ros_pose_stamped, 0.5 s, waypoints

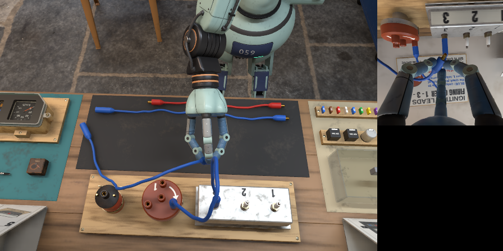R 567 -168 161, 87 6 -50, 22 84 49, 14, tips 0 -16 149, 9 10 146, -11 10 146. Base. Camera 811 -193 772, -46 -3 -89, -4 100 -1
pose: {position: {x: 0.5675, y: -0.1678, z: 0.1614}, orientation: {x: 0.225, y: 0.835, z: 0.164, w: 0.474}}
gripper: {position: 0.0136}
thumb: {thumb_x: 0.0000, thumb_y: -0.0165, thumb_z: 0.1490}
index: {index_x: 0.0094, index_y: 0.0097, index_z: 0.1464}
middle: {middle_x: -0.0105, middle_y: 0.0098, middle_z: 0.1462}
base: {forward: 0.0000, left: 0.0000, turn_left: 0.000}

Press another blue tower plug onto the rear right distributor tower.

pose: {position: {x: 0.6170, y: -0.2700, z: 0.1600}, orientation: {x: -0.094, y: 0.786, z: 0.218, w: 0.571}}
gripper: {position: 0.0000}
thumb: {thumb_x: 0.0000, thumb_y: 0.0100, thumb_z: 0.1344}
index: {index_x: 0.0051, index_y: -0.0072, index_z: 0.1401}
middle: {middle_x: -0.0053, middle_y: -0.0074, middle_z: 0.1395}
base: {forward: -0.0001, left: 0.0000, turn_left: 0.000}
